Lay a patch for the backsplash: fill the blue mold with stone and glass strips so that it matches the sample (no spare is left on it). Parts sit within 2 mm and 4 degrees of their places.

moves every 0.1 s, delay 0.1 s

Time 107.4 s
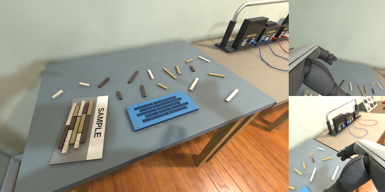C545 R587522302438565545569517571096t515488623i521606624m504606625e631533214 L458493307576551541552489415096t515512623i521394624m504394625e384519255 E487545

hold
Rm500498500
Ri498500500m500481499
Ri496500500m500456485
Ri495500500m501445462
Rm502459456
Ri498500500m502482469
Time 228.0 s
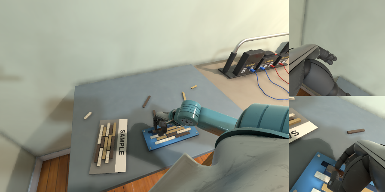C545 R516638330473593475476518595002t518535606i519557608m506545563e600591286 L416495293549551571585489449096t515512623i521394624m504394625e386532221 E459544

R500502500500501500500
hold
R500500500
hold
R500502500501498499500
R499506499501494497500
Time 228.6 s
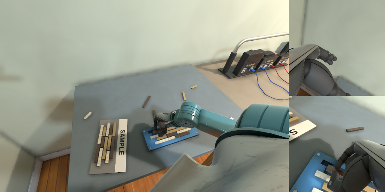C545 R516638330473593476477518595002t518535606i519557608m506545563e600591285 L416495293549551571585489449096t515512623i521394624m504394625e386532221 E459544

R499507499501494497500
R499505500
R500503500
R500503500
hold
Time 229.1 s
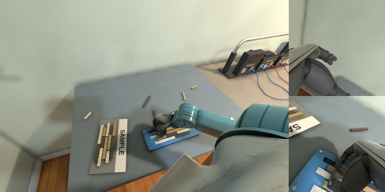C545 R515641329478594475471518594002t518535606i519557608m506545563e600591287 L416495293549551571585489449096t515512623i521394624m504394625e386532221 E459544

R499502500
R498502501
hold
hold
R499501500
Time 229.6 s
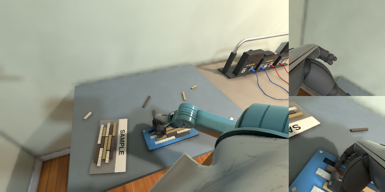C545 R515641330478594476471518594002t518534606i519557608m506545563e599592287 L416495293549551571585489449096t515512623i521394624m504394625e386532221 E459544

Rt501503499i500497498
Rt501500500i500499500
Rt500499500i500501500
Rt500498500i500502500
Rt500497501i500503500
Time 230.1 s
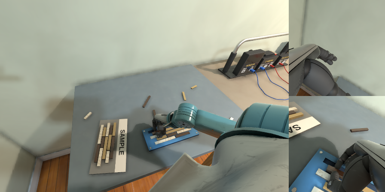C545 R515641330478594476471518594003t518533606i519557608m506545563e599592287 L416495293549551571585489449096t515512623i521394624m504394625e386532221 E459544

Rt500497501i500504500
Rt500497500
Ri500503501
hold
Rt500500499
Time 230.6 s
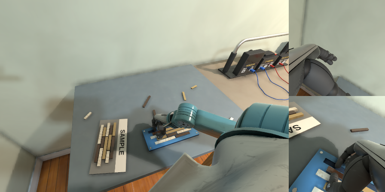C545 R515641330478594476471518594008t518530606i519561608m506545563e599592287 L416495293549551571585489449096t515512623i521394624m504394625e386532221 E459544

Rt500502500
Ri499502500
hold
R500499501t500498500i499507500m500499504
R500496502499499500500i498507501m500500506
R499490507500497500500m500500506
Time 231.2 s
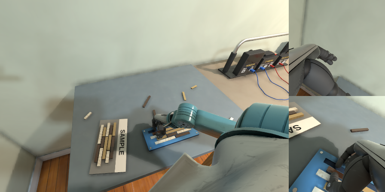C545 R515641330478594475471518594009t518530606i518565608m506544565e599591288 L416495293549551571585489449096t515512623i521394624m504394625e386532221 E459544

R498485514501494501500i499500500m500500506
R497485523501490502500i500498499m500499505
R496487532501487502500
R494489538501485503500t499500500i500498500m500500502
R494492540501483503500
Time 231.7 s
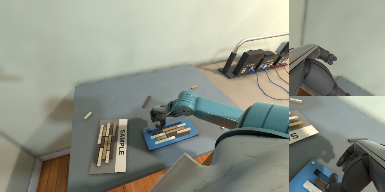C545 R513634341480594473456516588011t518529606i517566607m506543573e599584302 L416495293549551571585489449096t515512623i521394624m504394625e386532221 E459544

R494494541502483504500
R495496541502484504500
R494498540501484504500
R494499540501484504500
R494501540501483505500
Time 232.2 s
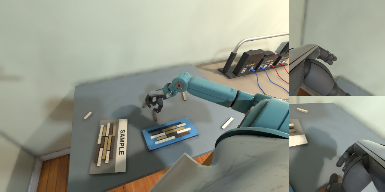C545 R510632362483593469431511571010t517529606i517565608m506543574e591580316 L416495293549551571585489449096t515512623i521394624m504394625e386532221 E459544

R494502539501483504500
R494504537501484504500
R494505534501485504500
R494507528501487503500
R494508521501490502500
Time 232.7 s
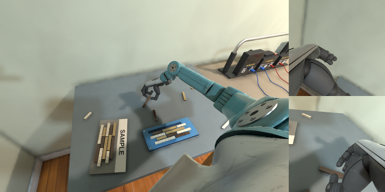C545 R507633381484592465412504548010t517529606i517565608m506543574e569583328 L416495293549551571585489449096t515512623i521394624m504394625e386532221 E459544

R496507513501493501500
R498506505
R500504501501499500500
hold
hold
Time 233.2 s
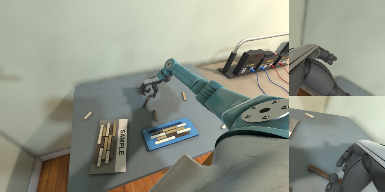C545 R506636386486592464408502540010t517529606i517565608m506543574e561582331 L416495293549551571585489449096t515512623i521394624m504394625e386532221 E459544

hold
R499505498500501500500
R498510495500503500500t500502500i500498500
R497513493500504500500t500501500i500498499
R498513493500503500500i500498500
R498511494500502500500i500498499
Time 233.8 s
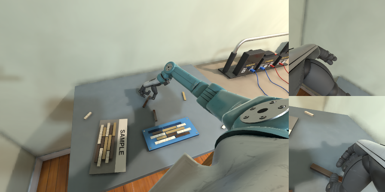C545 R505640384485592465410502544009t517530606i518564608m506543574e563585328 L416495293549551571585489449096t515512623i521394624m504394625e386532221 E459544

R498509496t501503499i501496499m500500498
R498506497t501500500i500499500m500500501
R499504498t500500501
Rt500499501
Ri500501500
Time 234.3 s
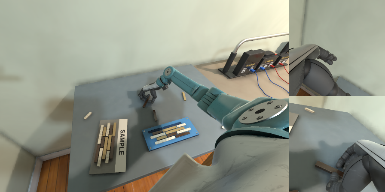C545 R504644382484592465411502545007t518531606i518562608m506543574e563586327 L416495293549551571585489449096t515512623i521394624m504394625e386532221 E459544

Rt500503500i500497500
Rt500505500i501495500
hold
Ri501495500
Rt500497500i500499500
Rt500500498i500498498m500500499
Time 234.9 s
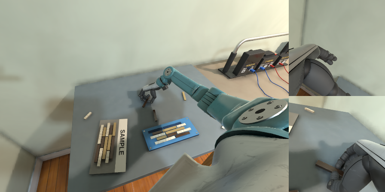C545 R504644382484592465411502545001t518535607i519558608m506543574e563586327 L416495293549551571585489449096t515512623i521394624m504394625e386532221 E459544

Rt500503497i500496497m500500497
Ri501495497
Ri501496498m500500497
R500497499t501505498i501495498m500500497
R501492498500501500500m500500497
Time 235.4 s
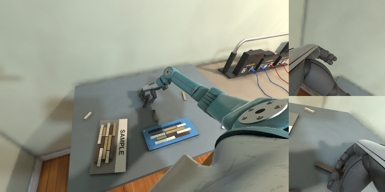C545 R504644382484592465411502545001t518534606i519557607m506543571e564586327 L416495293549551571585489449096t515512623i521394624m504394625e386532221 E459544

R505486495500504499500i501494498m500500497
R510482489500507499500m500500497
R515481481499511498500
R519483475498514497500t500506498m500500497
R521488472498516497500
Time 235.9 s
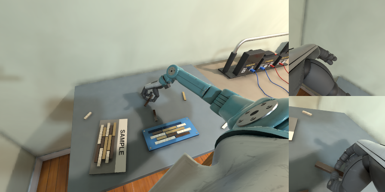C545 R509636376483593467417504556001t518534606i519557608m506543566e581584321 L416495293549550571585489449096t515512623i521394624m504394625e386532221 E459544

R521491470498517498500
R521494470498517498500m500501498
R521496470498517498500
R521499469497517497500
R522501469496517497500
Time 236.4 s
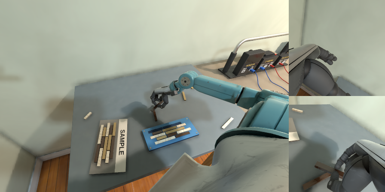C545 R520632361477593471438509578002t518534607i519557608m506544563e602572309 L416495293549550571585489449096t515512623i521394624m504394625e386532221 E459544

R522503469496517498500
R522504470497517498500
R522506472497517497500
R520508475497515497500
R516510479497512498500
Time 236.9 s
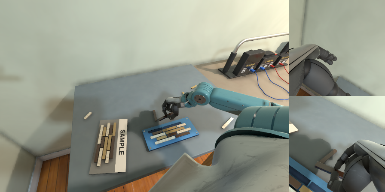C545 R531634345472593474466516593001t518534607i519557608m506544563e610576289 L416495293549550571585489449096t515512623i521394624m504394625e386532221 E459544

R511511484498509499500t501504498
R506509491t500503499i500496498
R502507496t500502499i500497498m500500501
Rm500500502
R500501500m500500503
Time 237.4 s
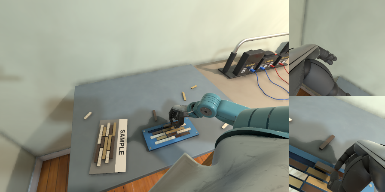C545 R535638340471592475476518595002t518534607i519556608m506544564e610579282 L416495293549551571585489449096t515512623i521394624m504394625e386532221 E459544

hold
hold
R500503501500498500500
R500506501500496500500
R499507501
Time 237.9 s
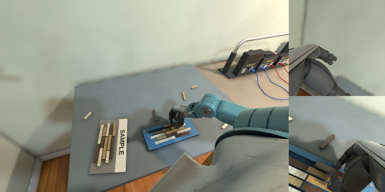C545 R535639340471592474474518595002t518534607i519556608m506544566e611578283 L416495293549551571585489449096t515512623i521394624m504394625e386532221 E459544

R499506500
R500504500
R500502500
hold
R499501501t500503498
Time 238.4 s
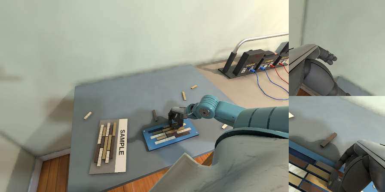C545 R535641340472592474472518594002t518534607i519556608m506544566e610579283 L416495293549551571585489449096t515512623i521394624m504394625e386532221 E459544

R498501501t501504498i501496498
R498501501m500500499
R498501501t501505498m500500498
Rt500504498
Rt500501499i500499499m500500501
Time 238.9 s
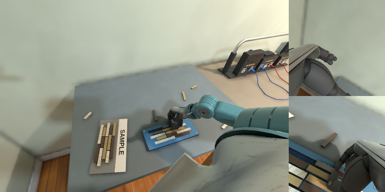C545 R534641340472592474472518594002t518534606i519556608m506544564e610579284 L416495293549551571585489449096t515512623i521394624m504394625e386532222 E459544

Rt500499500i500501500
Rt500498500i500502500
Rt500497500i500503500
Rt500497501i499503500
Rt500497500i499503500
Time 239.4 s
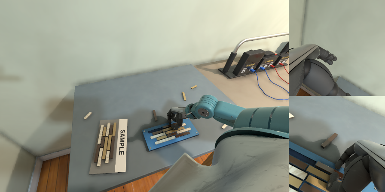C545 R534641341472592474472518594006t518531606i519558607m506544566e610579284 L416495293549551571585489449096t515512623i521394624m504394625e386532221 E459544

Ri499503501
Rt500498500i500503501
Rt500501500
Rt500502500i500503501
hold
hold
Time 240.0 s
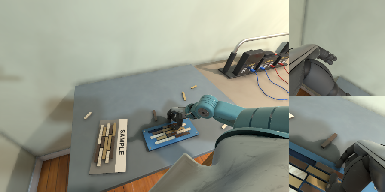C545 R534641341472592474472518594007t518531606i519561607m506544566e610579284 L416495293549551571585489449096t515512623i521394624m504394625e386532221 E459544

R501497501t500498500i499507501m500499503
R501492502500502500500i499508501m500499505
R503489505500506500500i499504500m500500506
R505489507501510500500i500499500m500500505
R508489511501513501500
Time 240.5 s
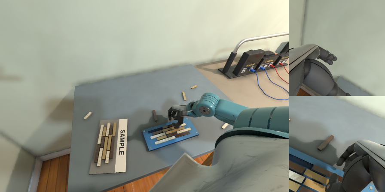C545 R535637342470592477480518596012t518529606i517567608m506544572e610580282 L416495293549551571585489449096t515512623i521394624m504394625e386532221 E459544

R509490513501516501500i500498500
R510492514501518500500m500500501
R510494515502518500500
R510495515502518500500
R510496514502519500500
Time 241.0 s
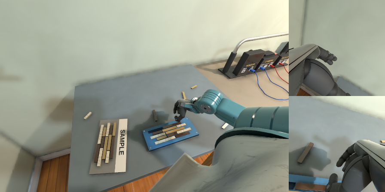C545 R540633350463592490510515598011t518529606i518565608m506543574e606586278 L416495293549551571585489449096t515512623i521394624m504394625e386532221 E459544

R510497514502519500500
R509498515502518500500
R510498515502518500500
R510498515502518499500
R509499515501519499500e487512507
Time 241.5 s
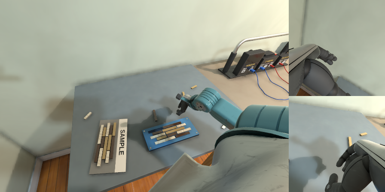C545 R545632359462593506543512590011t518529606i518565608m506543574e600594277 L416495293549551571585489449096t515512623i521394624m504394625e386532221 E459544

R509499515501519499500e487511509
R509499515502518499500e486511509
R509500515502518499500e485512509
R509500515502519499500e484511511
R509501515501519499500
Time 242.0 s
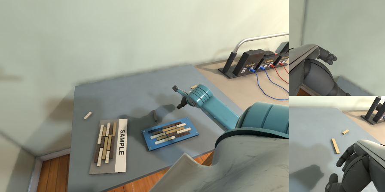C545 R551631367468593520571509570011t518529606i518565608m506543574e592600282 L416495293549551571585489449096t515512623i521394624m504394625e386532221 E459544

R509501516501518499500
R508501516501518499500
R508501516501518498500
R509501516501518498500
R509502516501518498500
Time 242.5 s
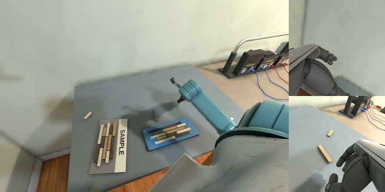C545 R556632376479593531590506544011t518529606i518565608m506543574e582604291 L416495293549551571585489449096t515512623i521394624m504394625e386532221 E459544

R508502516501519498500
R508503517501519498500
R509504517501518499500
R508504516501517499500e483498520
R507504516501516498500
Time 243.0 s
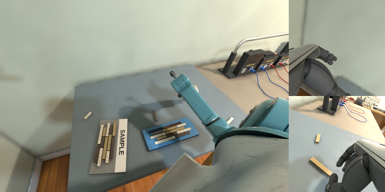C545 R561634385492592537599504512011t518529606i518565608m506543574e572605301 L416495293549551571585489449096t515512623i521394624m504394625e386532221 E459544

R506505514501513498500
R504506511501509499500
R503505507500506500500
R501504505500503500500
hold
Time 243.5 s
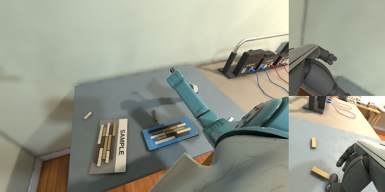C545 R563636390500592538600502496011t518529606i518565608m506543574e566604307 L416495293549551571585489449096t515512623i521394624m504394625e386532221 E459544

hold
hold
R501505502500501500500
R501510505500502500500t499502500i500498500
R500512507500503500500i500498499
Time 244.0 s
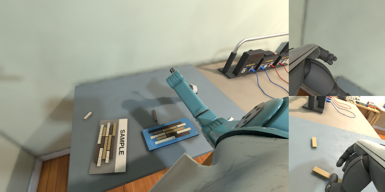C545 R563638391500592538600502495011t518529606i518565608m506543574e565604307 L416495293549551571585489449096t515512623i521394624m504394625e386532221 E459544

R500512508t500502500i500498500
R500511506500501500500i500498499
R500508505t501503499i501497499m500500498
R500505503t500499500i500499500m500501500
R501503502t500499500m500500501
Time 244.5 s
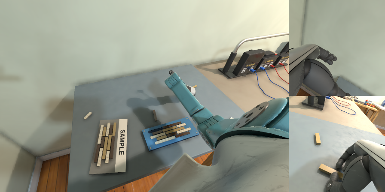C545 R563643394501592538600502492006t518532606i518562607m506544573e562603309 L416495293549551571585489449096t515512623i521394624m504394625e386532221 E459544

Rt500499501
Ri500501500
R500500500t500502500i500497500
Rt500505500i501495500
hold
Rt500504500i501495500
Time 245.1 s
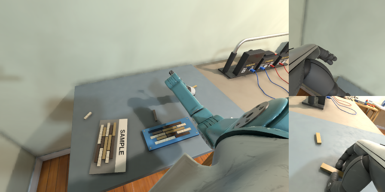C545 R563644395501592539600502493002t518534607i519559608m506543574e562603309 L416495293549551571585489449096t515512623i521394624m504394625e386532221 E459544

Rt500498500i500497500
Rt500499499i500498499m500500499
Rt500502497i500497497m500500497
Rt501505497i501496497
Rm500500497
R499496500t500505498i501495498m500500497
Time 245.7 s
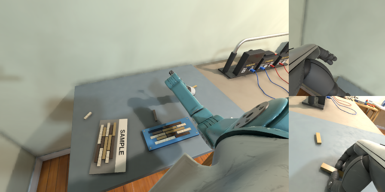C545 R563644395501592538600502493001t518534606i519557607m506543571e562603309 L416495293549551571585489449096t515512623i521394624m504394625e386532221 E459544

R498492498500499500500m500500497
R496487495500496500500i501494498m500500497
R494485490500492500500t500506498m500500497
R490484486500487501500
R487486482499484502500i501494497m500500497e521503483
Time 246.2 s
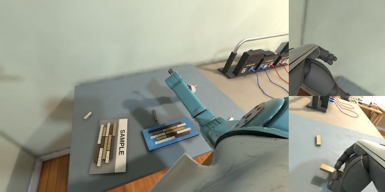C545 R560637391496592539600502504001t517534606i519557608m506544567e566604305 L416495293549551571585489449096t515512623i521394624m504394625e386532221 E459544

R485489480499482502500e522502482
R485492480499481501500e520501481
R485493480499481501500t501506497m500501498e519501481
R484494479499482502500e518500483
R484495479498482502500
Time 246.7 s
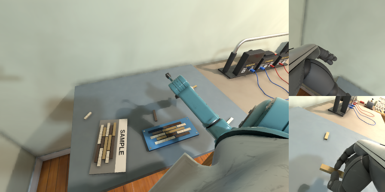C545 R552633380482592533593505536001t518534606i519557608m506544563e577605296 L416495293549551571585489449096t515512623i521394624m504394625e386532221 E459544

R484496480498481502500
R484497480499481501500
R484498480499481501500
R484498480498481501500
R485498480498482501500
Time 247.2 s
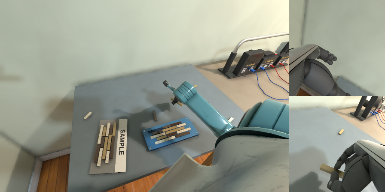C545 R543631369470593522575508566002t518534606i519557608m506545563e585603288 L416495293549551571585489449096t515512623i521394624m504394625e386532221 E459544

R484499480498482501500e516492490
R484500480498481501500e517490492
R484500480498481501500e515491493
R484500480498482501500e513492493
R484501481498482501500e512491495
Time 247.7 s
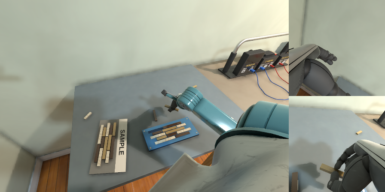C545 R534631358464593508549511586002t518534606i519557608m506545563e592599284 L416495293549551571585489449096t515512623i521394624m504394625e386532221 E459544

R483501481498481501500e512491497
R483502480498481501500e511491499
R483502480498481500500
R483502481498482500500
R483503481498482500500
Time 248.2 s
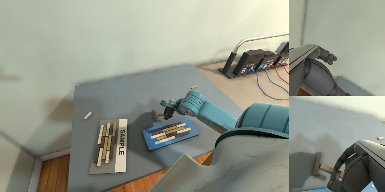C545 R525632347464593493518515597002t518534606i519557608m506545563e597595284 L416495293549551571585489449096t515512623i521394624m504394625e386532221 E459544

R483504480498481500500
R484505480498481500500
R484506481499483500500
R485507483499484500500
R487508487499487500500
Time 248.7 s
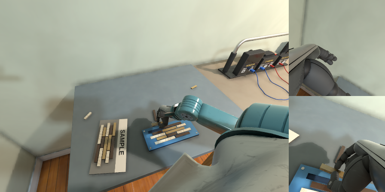C545 R516635336469593479486517598002t518534606i519557608m506545563e599592287 L416495293549551571585489449096t515512623i521394624m504394625e386532221 E459544

R491509490498490500500
R495507494499494500500
R498505497
hold
hold
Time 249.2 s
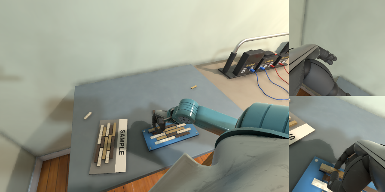C545 R514638333471593475476518595002t518534606i519557608m506545563e599592288 L416495293549551571585489449096t515512623i521394624m504394625e386532221 E459544

Rt501505498i501493496
hold
R500501500
R500504500500501500500
R500507501500502500500
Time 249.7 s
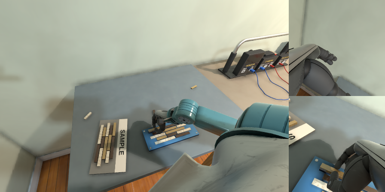C545 R514639333471593475477518596002t518534607i519556608m506545563e599592288 L416495293549551571585489449096t515512623i521394624m504394625e386532221 E459544

R500507501
R500505500
R500503500
R500503500
hold
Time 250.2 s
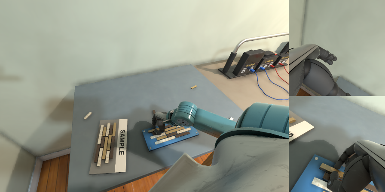C545 R514641333471593476478518596002t518534607i519556608m506545563e598593287 L416495293549551571585489449096t515512623i521394624m504394625e386532221 E459544

R499502501e500499503
R498501501
R498501501
hold
Rt501504499i501496497
Rt500501500i500498499
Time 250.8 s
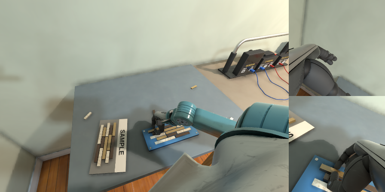C545 R513641334471593476478518596002t518534607i519556608m506545563e598593288 L416495293549551571585489449096t515512623i521394624m504394625e386532222 E459544

Rt500499500i500501500
Ri500502500
Rt500498500i500503500
Rt500497500i499503500
Rt500496500i499504500
